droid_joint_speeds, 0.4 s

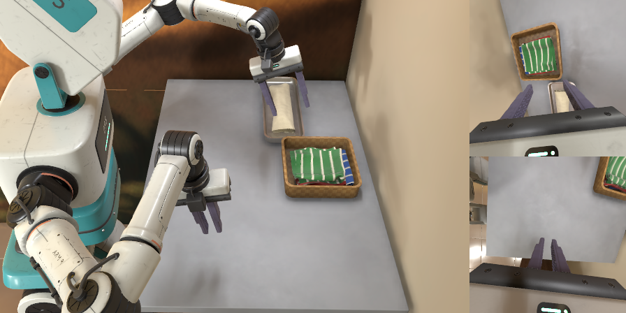R joints 118 59 -93 128 -74 89 -15, 373 -202 141, 18 8 -98, 98 -10 17, 19. L joints 116 28 -103 75 -80 81 -50, 613 159 179, 33 -3 -94, -94 10 -33, 80. Torso joints 301. Base. Camera 357 -829 938, 8 72 -68, 99 -10 0

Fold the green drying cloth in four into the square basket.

[0.00, 0.00, 0.00, 0.00, -0.01, 0.00, 0.00, 0.86, 0.20, 0.25, 0.00, 0.42, 0.21, 0.24, 0.15, 0.37, 0.002, 0.000, 0.000, 0.000]
